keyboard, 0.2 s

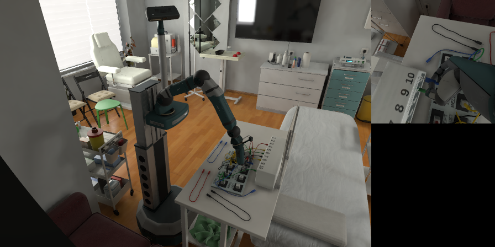R 368 933 1134, 72 66 19, -43 65 -63, 1, tips 18 34 106, 19 56 107, 7 45 63. Base. Camera 1915, -1 49 87, 100 3 0

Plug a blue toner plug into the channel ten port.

> f37 w7 i2 e2 x1
